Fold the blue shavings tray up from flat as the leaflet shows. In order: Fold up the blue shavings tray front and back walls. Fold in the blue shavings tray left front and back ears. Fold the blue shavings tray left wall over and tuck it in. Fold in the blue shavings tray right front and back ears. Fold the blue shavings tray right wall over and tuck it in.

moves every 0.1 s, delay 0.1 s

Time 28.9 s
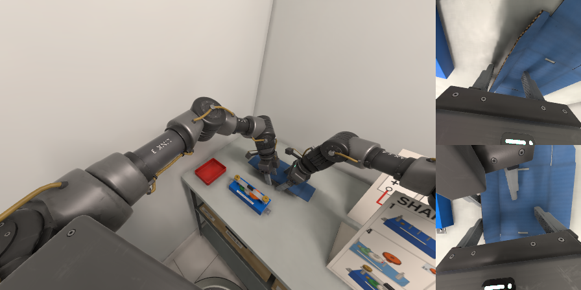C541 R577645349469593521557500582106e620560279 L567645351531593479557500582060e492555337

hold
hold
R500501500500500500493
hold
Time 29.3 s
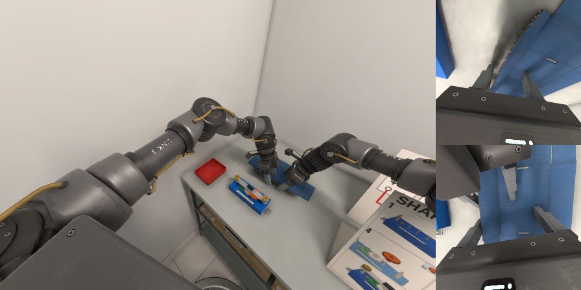C541 R578645349470593522557499582099e621561280 L567645351531593479557500582060e492556337

hold
R500501500
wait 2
R500501500497500502500 L500502501498500502500
R500501500495500504500 L500502500496500504500
R499501500 L499502500
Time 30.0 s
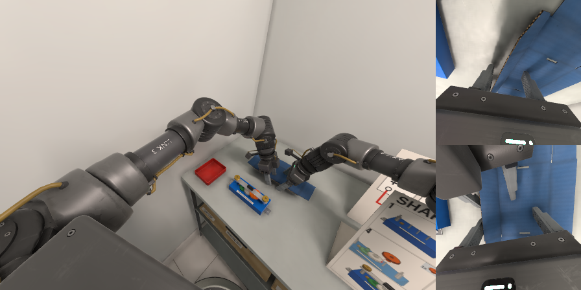C541 R578645349468593520557501582099e620561280 L567645351530593477557502582060e495556336

R497502500 L497503499
R490503498e497498502 L490503495499500501500
R482503496 L483503492
R477503495 L478504489
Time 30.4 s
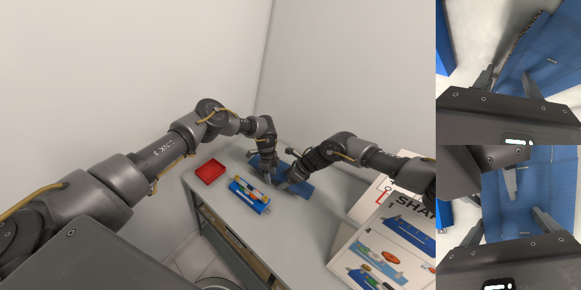C541 R576645349467592519557503582099e619560281 L565645350528593476557504582060e491555338

R476503495 L478503489
R482503497 L482503491
R488503498 L488504494
R493503499498499502500 L494503496e497497501
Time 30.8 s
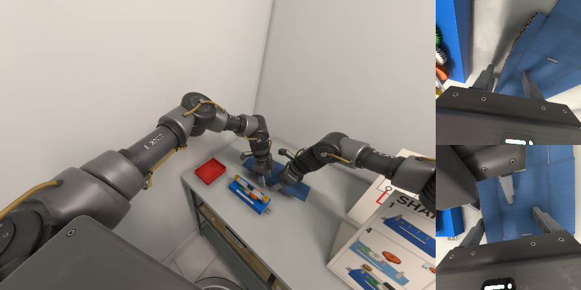C541 R569645347468593519558503582099e618560282 L558645347529593476557504582060e484553342

hold
hold
L499503499
hold
R499500500
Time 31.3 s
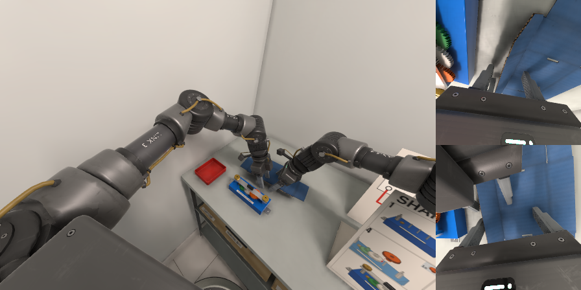C541 R568644347467593519557504582099e617560282 L557645346528593476557504582060e483552342

R499496499 L499503500
R499488500497502503500 L500503500
R501478501492506506500
R506476506491507506500
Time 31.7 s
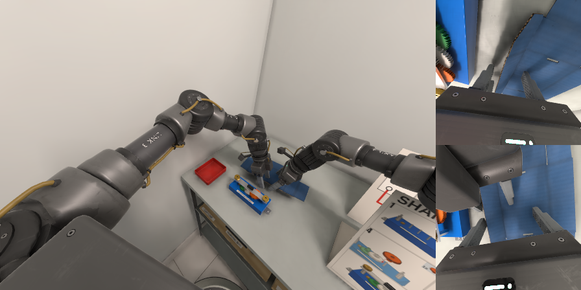C541 R568640347464592515560510580099e617558282 L557645346528593476557504582060e484552342

R514481514493505505500
R521493522
R528503528500500500500
R528511529503500497500
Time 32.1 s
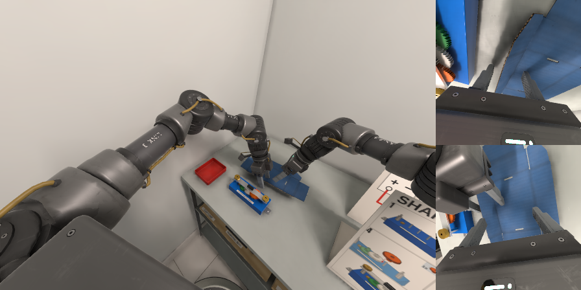C541 R575636354461591511562517576099e611556286 L557645346528593476557504582060e484552342

R524517527505500495500
R517520519506500494500
R508519510506500495500
R503515502505500497500
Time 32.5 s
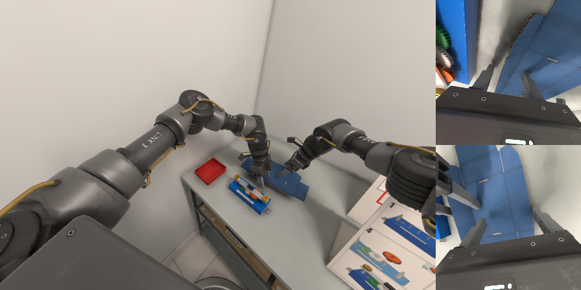C541 R582643362467593518563508577099e605560289 L557645346528593475557504582060e484552342

R500511499
R499508498 L500502500501501499500
R497506498 L501500500504503497500
R496506497499500500500 L502497501506505495500
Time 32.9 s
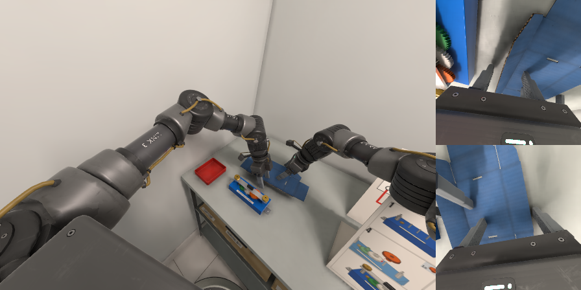C541 R582645362468592521563504577099e608561287 L557645346529593477558501581060e483552343

R495506495 L503494502507506494500
R495507495499500500500 L504489503508505493500
R495507494500499500500 L506484502510503491500
R495507494500499500500 L508482504510500491500
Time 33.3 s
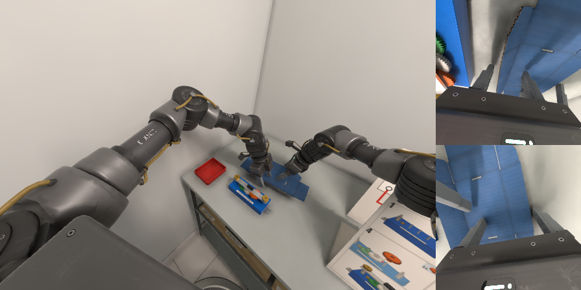C541 R581645361470593523563502577099e610561286 L559641347537592486563487577060e478549344

L510486507508500493500
L511492510
L511498511499500501500
L510502512495500505500
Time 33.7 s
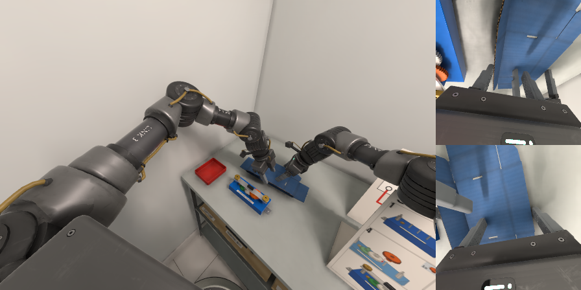C541 R581645361470592523563502578099e611561286 L563637350542590492562478576060e478547344

L511505514491500508500
L509508511490500508500
L505515505491500507500
L500519500493500506500
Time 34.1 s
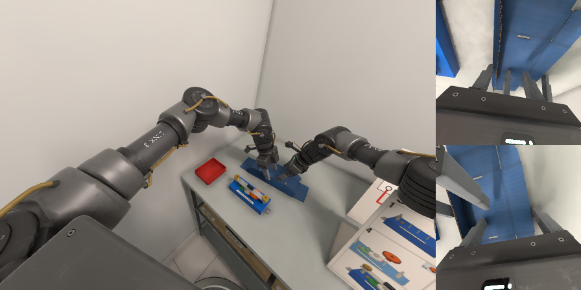C541 R581645361470592523563502578099e611561286 L566639354532592480563494577060e490551339

L499520499495500504500
L499515500
L500511501
hold
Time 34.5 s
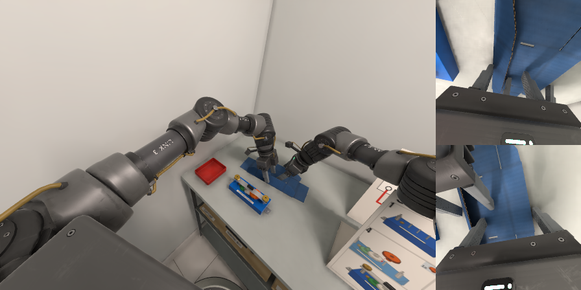C541 R581645361470592523563501578099e611562286 L565644353529593476563500577060e494555337

hold
R499507499 L499499499501499500500
L497493496501499500485
R500507499 L493488491
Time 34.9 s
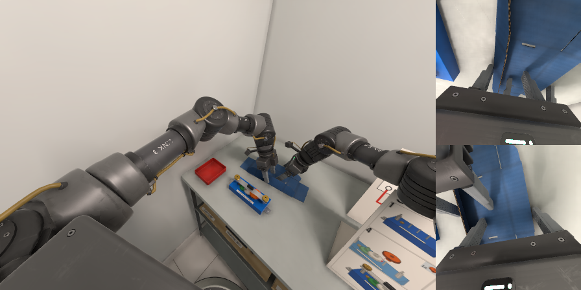C541 R581645361470592523563501578099e611561286 L565643352529593476563501578060e493554338

L490486489
L492491491
hold
hold
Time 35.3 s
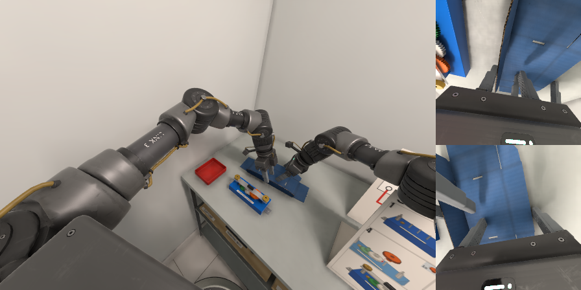C541 R581645361470592523563502578099e611561286 L562639349529593477563500578045e487550341

hold
hold
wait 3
L501502502
hold
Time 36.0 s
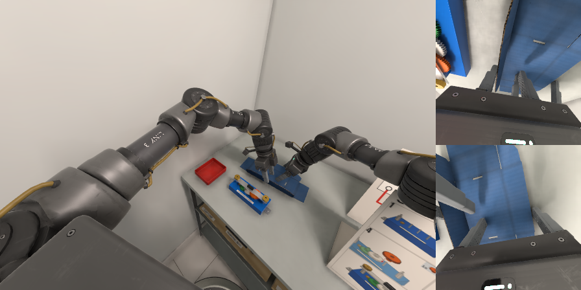C541 R581645361469592523563502578099e611561286 L562639349529593477563500578045e487550340

hold
hold
L504506505500500500515
L507511509
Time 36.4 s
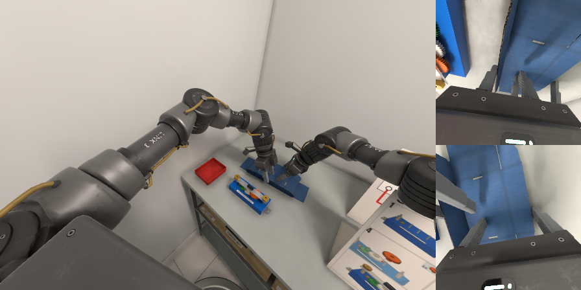C541 R581645361469592523563502578099e611561286 L562640349529593477563500578045e488551340

L507514509
R500507499499500500505 L505514506500501500500
R499506499498500500500 L502513503
R498505498496500501511 L502510502
